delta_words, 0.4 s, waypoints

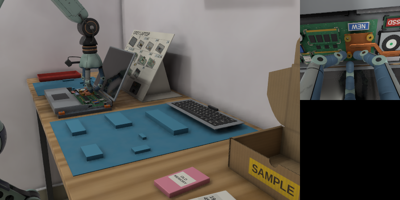R -247 301 1211, 0 100 -1, 15 1 99, 17, tips 0 -16 147, 14 8 146, -14 8 146. Base. Camera 345, 0 28 96, 100 2 0

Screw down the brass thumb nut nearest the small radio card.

R left 1 near 1 ccw 52 tipleft 1 open 1t500500500i501500500m500500501 B500500499
